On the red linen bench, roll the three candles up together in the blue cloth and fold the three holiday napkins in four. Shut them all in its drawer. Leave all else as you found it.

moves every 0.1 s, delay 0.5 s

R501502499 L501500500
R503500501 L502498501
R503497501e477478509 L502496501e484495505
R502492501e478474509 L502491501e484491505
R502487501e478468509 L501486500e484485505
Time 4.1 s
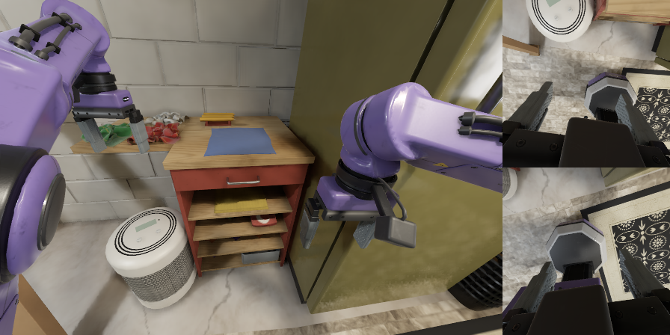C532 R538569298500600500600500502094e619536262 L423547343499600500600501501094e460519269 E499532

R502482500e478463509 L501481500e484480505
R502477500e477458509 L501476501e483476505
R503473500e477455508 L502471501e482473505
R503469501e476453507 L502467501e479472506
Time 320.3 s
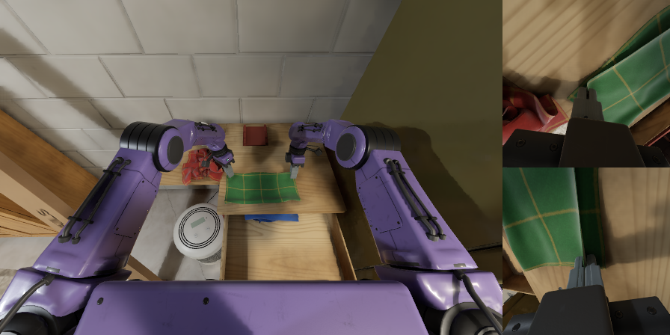C554 R548667358500594466499534594005e558565310 L474667360524594476566466433002e450562309 E500554

hold
hold
hold
hold
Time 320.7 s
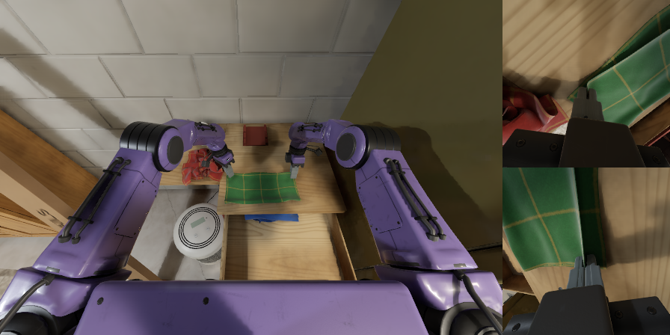C554 R548667358500594466499534594005e558565310 L474667360524594476566466433002e450562309 E500554

hold
hold
R500500501
hold
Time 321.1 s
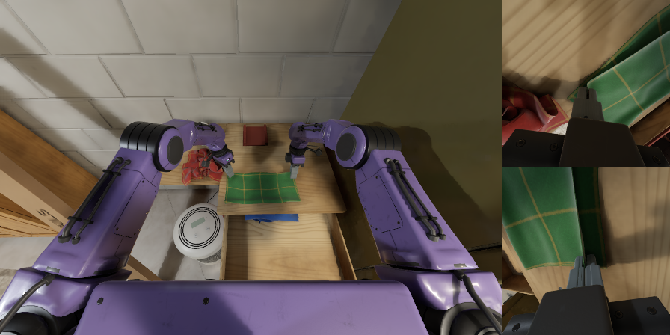C554 R548667358500594466499534594005e558565310 L474667360524594476566466433002e450562309 E500554

hold
hold
hold
hold
hold
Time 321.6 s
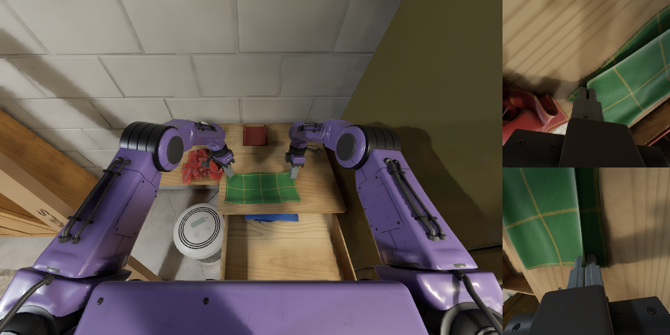C554 R548667358500594466499534594005e558565310 L474667360524594476566466433002e450562309 E500554

hold
hold
hold
R500500501500500500510 L499500500500499500510
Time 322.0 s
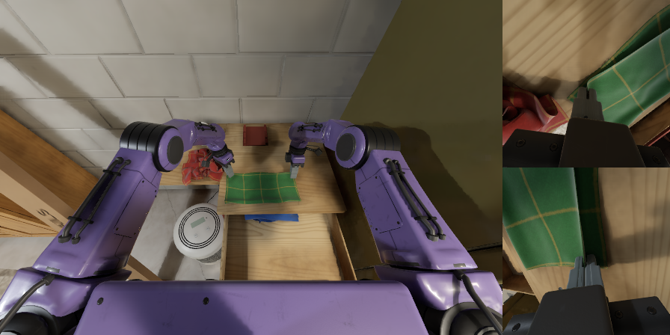C554 R548667358500594466499534594005e558565310 L474667360524594476566466433002e450562309 E500554

R500499502500501500513 L498500501499499500513
R500499504 L498500502
R500498505 L498499503
R500499509502501500500 L497498506500500501500
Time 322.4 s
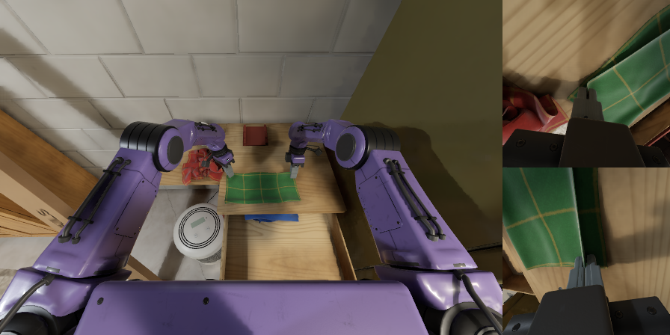C554 R548667358500594466499534594005e558565310 L474667360524594476566466433002e450562309 E500554

R500499514503500500504 L495498509501500501503
R500497519506500500500 L495497511502500502500
R499495520507499500505 L495495512503500503506
R498488516510495500500 L498487510505497505500
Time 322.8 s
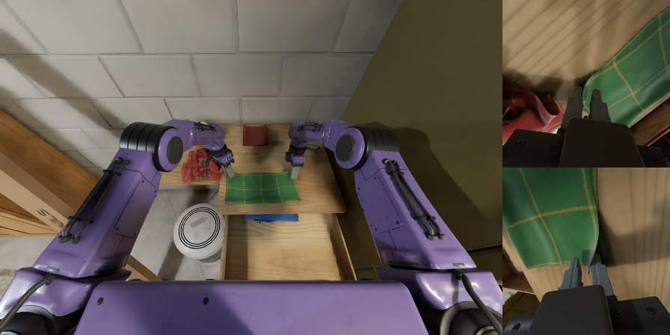C554 R548667359500594465500535594018e558566310 L474667360524594475567465434015e450563309 E500554

R496480511511489501505 L501479506506494507506
R495474507512485501500 L503473503507491508500
R495472504511483501500 L503473500507490508500
R496480502508488501500 L502480500506493506500
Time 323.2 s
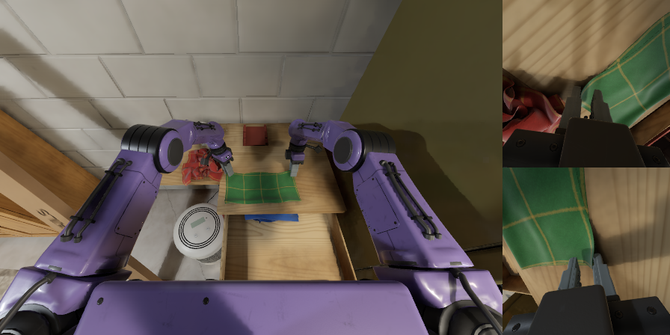C554 R548666363500595469500531595027e558568310 L472666363523594476567467434024e449564309 E500554

R498489501504493500500 Le504486495
hold
hold
hold
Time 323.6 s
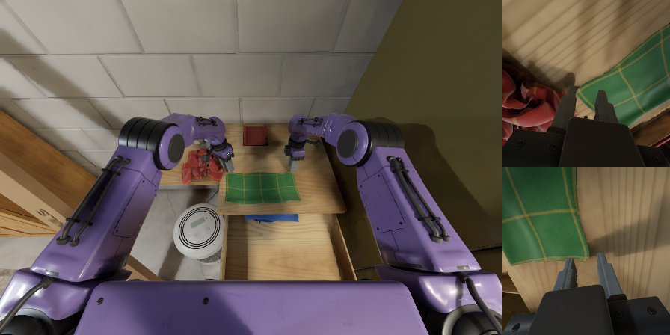C554 R547660367502598481488519597032e557556309 L473659365517597484574477437030e454554306 E500554

hold
R498499498500496501503 L503499495500497501503
R495499498501492502505 L505499491501495502506e505491496
R492498498502488503500 L508498487502493503500e505484493
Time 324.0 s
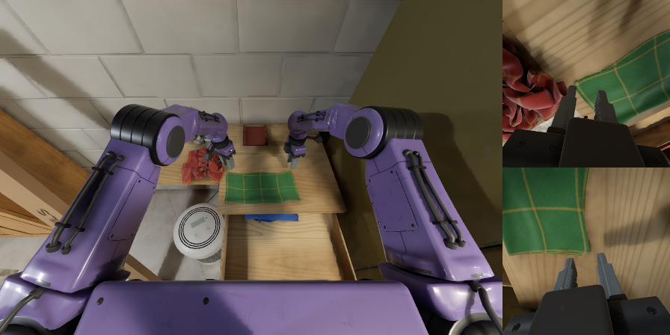C554 R546656368503599487480514597032e557552308 L473655365514598489578483439030e455550305 E500554

R489498498502485503503 L510497484503491503503e504480491
R488497497502482503500 L513497480504490503500e506478489
R487496497503480503500 L514497478504489504503e508479488
R486496496503479504500 L515497477504488505500e512480486
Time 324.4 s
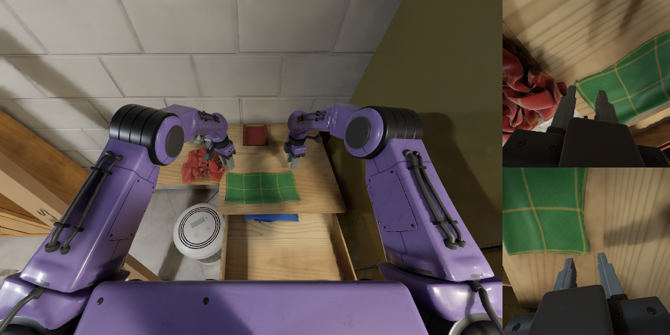C554 R546656368503599487479514597035e557552308 L473655365514598489578483440033e455550305 E500554

R486497496503479504500 L515496477504488505500e512481486
R490498497502485503500 L511497483503491503500e500487493
R494498499501492502503 Le486493501
L502500497e474499508
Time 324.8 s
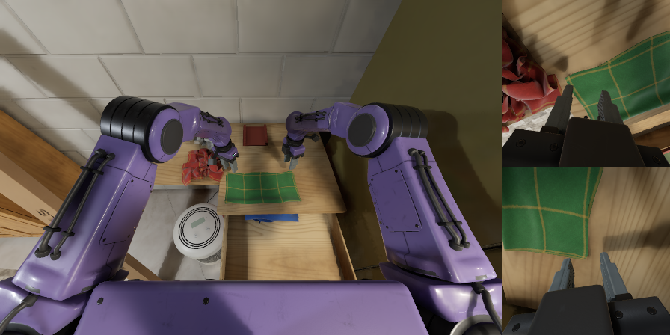C554 R543655367502599489463511592040e557550307 L476655360511599493584487448039e457544302 E500554

Le470503511
R499501500500500500500 Le468505511
Le468507510
R500500499500499500500 L501499499500500500503e470508509
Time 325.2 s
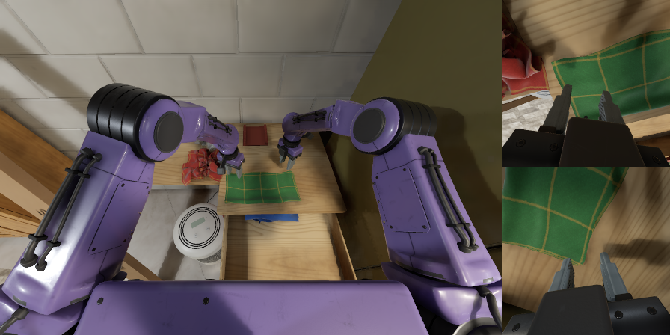C554 R538654366500600493442506581040e557548307 L481654353506600499591494459042e460538298 E500554

R496499498501493501503 L506498493501496501500e486500502
R490498498502485502505 L511498485502492503500e506492495
R485497496502479503500 L516497479503489503500e522485488
R483497495502477503500 L519497477503488503505e529485486
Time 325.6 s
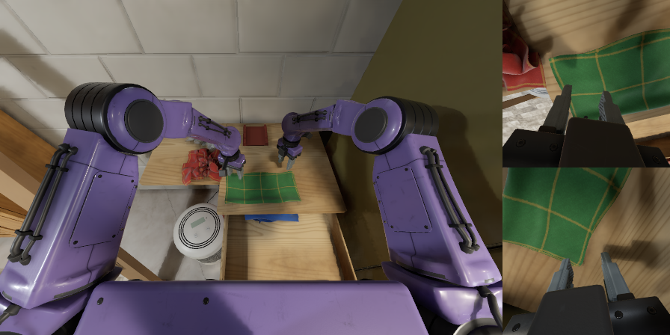C554 R538654366499600493440505580043e558548306 L482654352506600500591494460042e451538301 E500554

R482497495502478503500 L519498478503488503500e529487486
R482498495501479502504 L519499480502489502500
R480500495501479501500 L520501482501490501500
R478502494500479501500 L522502483500491500503e516499494
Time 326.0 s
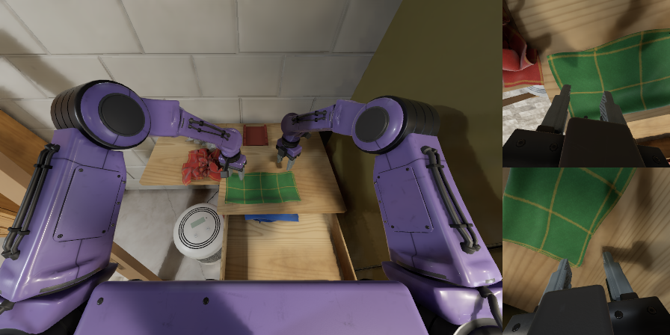C554 R536654365499600494435504576048e558547306 L483654350505600501593495463045e446539302 E500554

R475505493500478501500 L525505483500491500500e513504497
R475507493500478500500 L526506484500491500500e511507500
R480506494500484500500 L520506488500493500500e501508505
R489503497500491500500 L512503494e488509510
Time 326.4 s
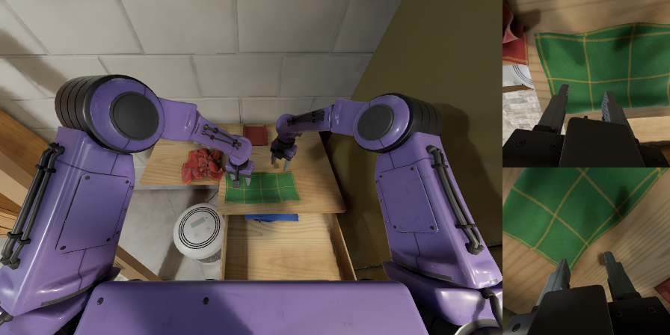C554 R530653364497600495417500556052e558546306 L489653343501600505597500477050e455534298 E500554

Le476511515
Le470513516
Le467516517
R498501499500499500503 L502501499500500500503e471518515
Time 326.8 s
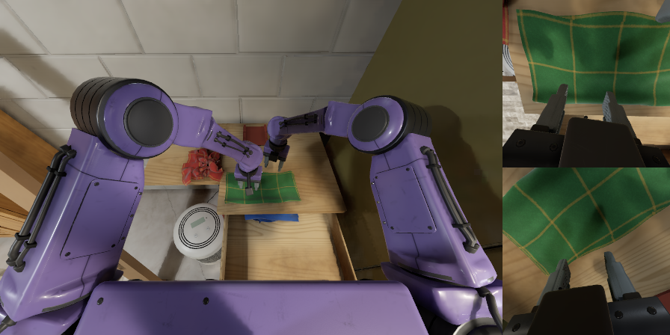C554 R522654362498600495406500533052e555548307 L497654337500600505599500487053e460534296 E500554

R490504496500492500500 L510504495500497500500e488516510
R481508494500486500505 L519508490500495500500e505515506
R477512493500483500500 L524511488500493500500e517512502
R478513493501483500500 L524513488500494500500e521511500
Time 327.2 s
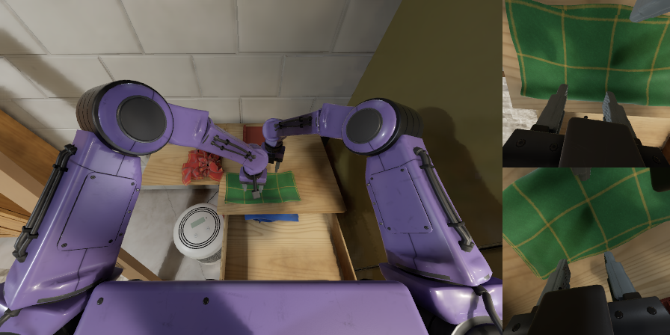C554 R520655361499600494403500525052e554549307 L500655335500600505600500491053e455538300 E500554

R482513494501487501500 L519513491500495500500e519509499
R487513496500491501500 L513513493500497500503e515509500
R492512498500495500500 L508513497e510509501
R497514499 L504514498e508509501
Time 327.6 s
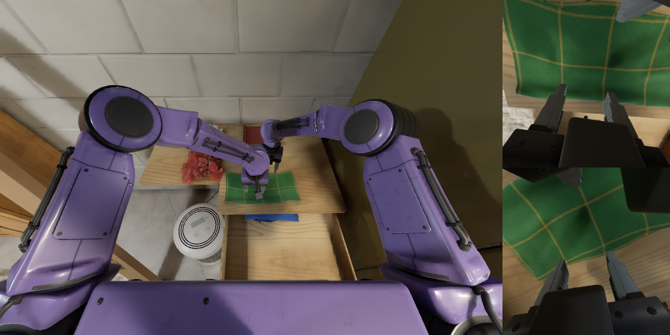C554 R516657360499600494401500516057e552551307 L504657333500600505600500494056e451544304 E500554

R499514500 L502514500e505510502
R500514500 L501513500e504510502
R500512500 L500512499
R500510500 L500510500
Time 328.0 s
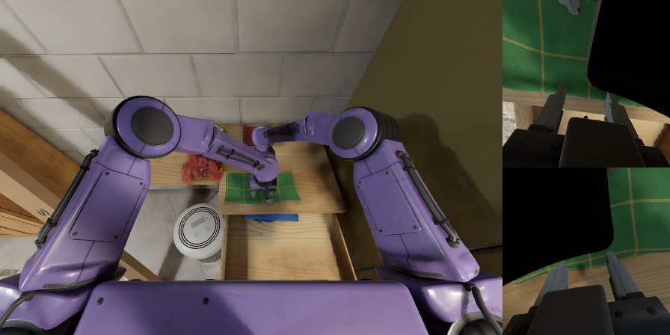C554 R510660358500600495400500502057e549554308 L510660331499600505600501500059e455547304 E500554

hold
L500503500500499500497
hold
hold
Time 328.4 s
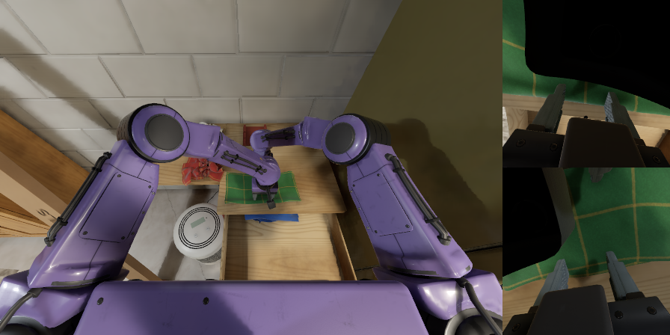C554 R509665358500600494400500500057e548558308 L511665330500600504600500500059e457550304 E500554

hold
hold
hold
R500501500 L500501500
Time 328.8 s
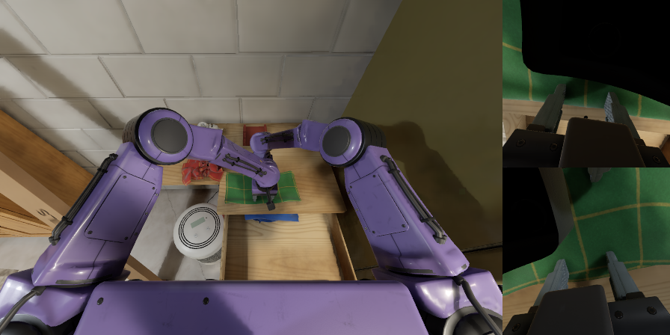C554 R509668358500600495400500500057e547559308 L511668330500600505600500500056e458552305 E500554

R500502499 L500502500
R500504499 L500503500
R500504499 L500503500
R500504500 L500503500
R501504499500500500493 L500503500500500500494
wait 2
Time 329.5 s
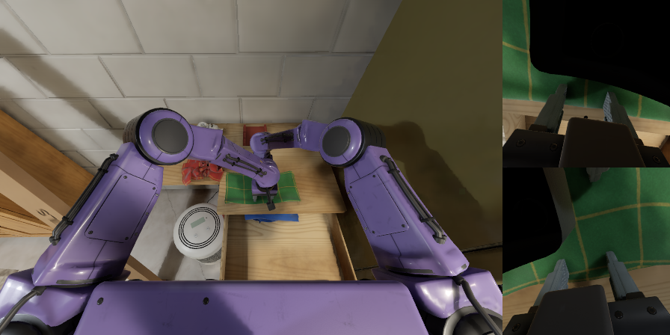C554 R509668358500600495400500500057e547560309 L511668330499600505600500501056e458552305 E500554

hold
R500503500499500500493 L500503500500500500493
hold
R500504500499500500494 L500503500500500500494
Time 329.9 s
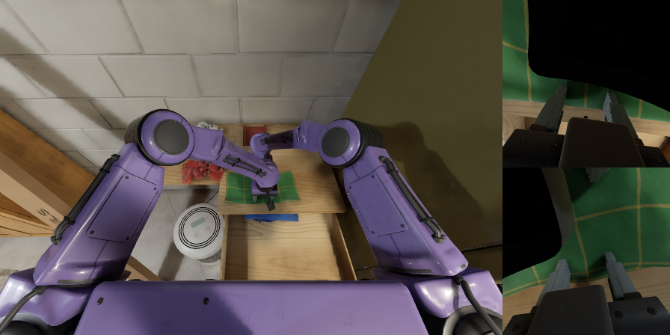C554 R509668359500600495400500500050e547560309 L511669331500600505600500501054e459553305 E500554

hold
R501503500499500500493 L500503500500501500493
hold
R501503500499500500494 L500503500500500500493
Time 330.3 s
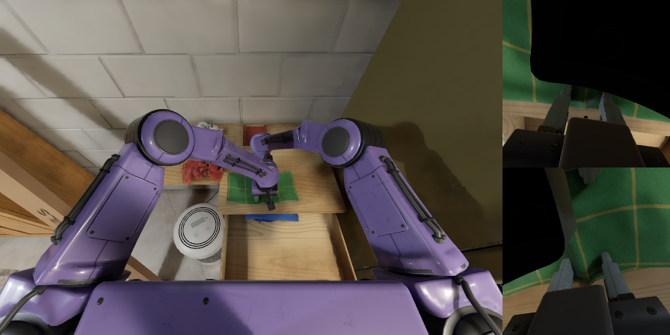C554 R509668359500600495400500500043e547560309 L511669331500600505600500501043e459553305 E500554

hold
R500504500500500500493 L500503500500500500493
hold
R500503500500500500494 L500503500499500500493
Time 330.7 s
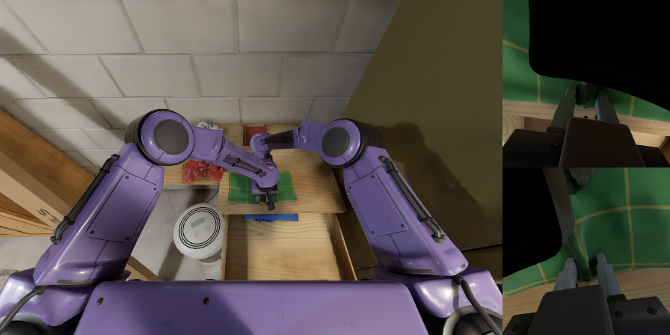C554 R509668359500600495400500500031e547560309 L511669331500600505600500501031e459552305 E500554

hold
R500504500499500500495 L500503500499500500496
hold
R501503500499500500495
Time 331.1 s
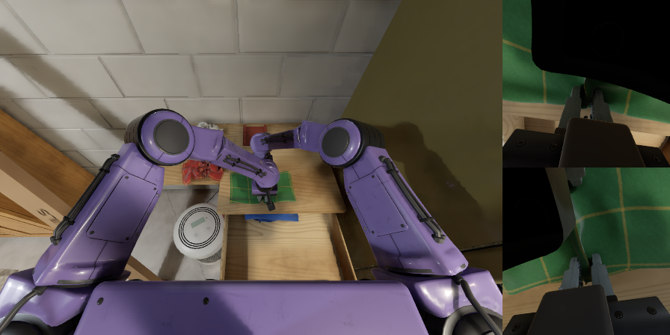C554 R509668359500600495400500500018e547560309 L511669331500600505600500501019e459552305 E500554

R501503500499500500495
R501504500500500500495
hold
hold
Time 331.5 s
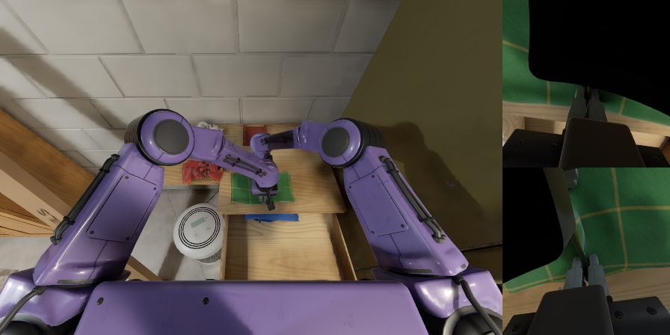C554 R509668359500600495400500500011e547560309 L511669331500600505600500501007e459552305 E500554

R501503500
R501503500499500500500
hold
R501504500
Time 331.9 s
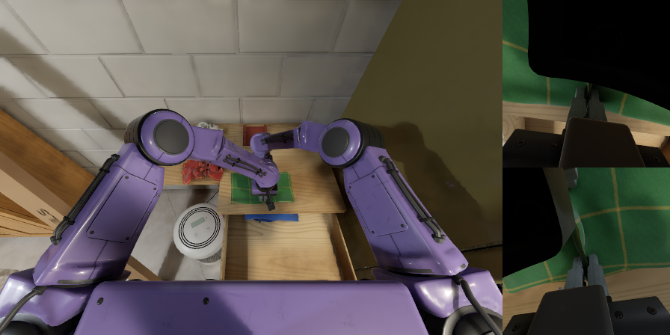C554 R509668359500600495400500500010e547560309 L511669331500600505600500501007e459552305 E500554

hold
hold
hold
hold
hold
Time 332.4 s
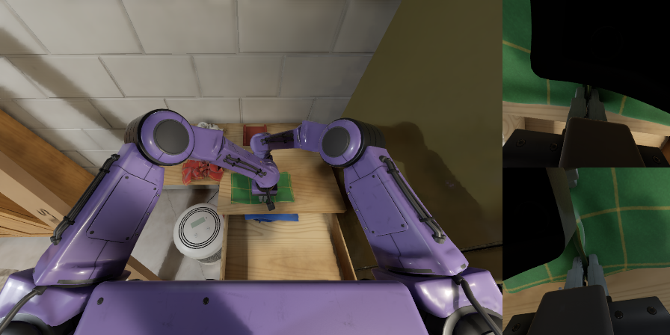C554 R509668359500600495400500500010e547560309 L511669331500600505600500501007e459552305 E500554

R501503500
hold
R501504500
hold
hold
hold
hold
hold
R501503500
hold
R501504500
hold
hold
hold
hold
hold
hold
R501503500
hold
R501504500
hold
hold
hold
hold
hold
hold
R501503500
hold
R501504500
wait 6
R501503500
hold
R501504500
hold
hold
R501501500 L500499500
R501497500 L500495499500499500500
R501492500500499500500 L500491500500499500495
R501487500500498500500 L500486499500498500500
R500482499 L500483499
R500481499500498500500 L500480499
R500479500 L500479499500499500500
R501477500499499500500 L500477500
R502472500 L500473500
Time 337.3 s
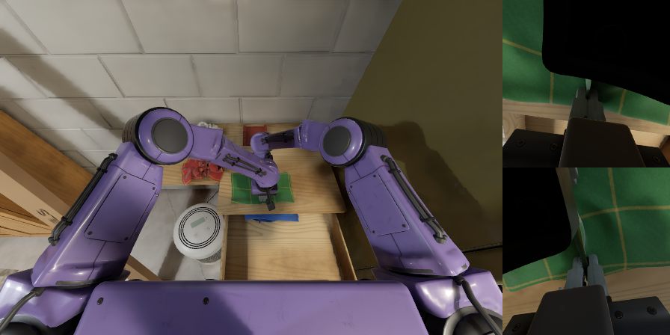C554 R509668358500600495400500500009e548559308 L511667330500600505600500501003e458551304 E500554

R502467499499501499500 L500467500500501500500e487482495
R502460499500502499500 L500460500500502500500e484479494
R503455499500503500500 L500455498499503500500e482477492
R503452499500503500500 L499452499500503500500e483476491
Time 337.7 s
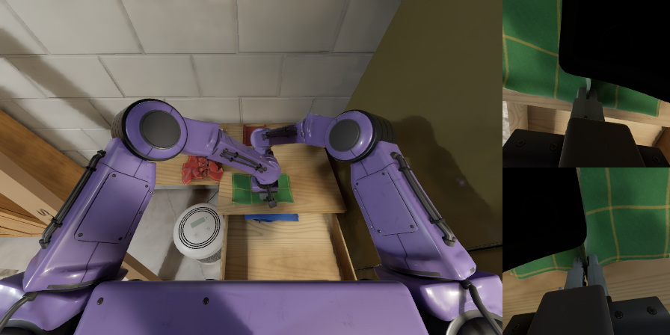C554 R510660358500600495400500497009e549553307 L511660330500600505600500503003e457545303 E500554

R504453499500504500500 L500453498500504500500
R504459499 L501459499500504501500
R503467499499503500500 L500468499
R502480499 L500480500
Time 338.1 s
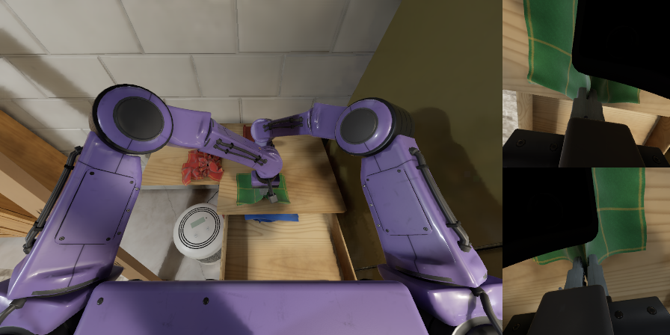C554 R510649358500600495400500498009e551544305 L511648330500600506600500502003e452538300 E500554

hold
hold
hold
hold
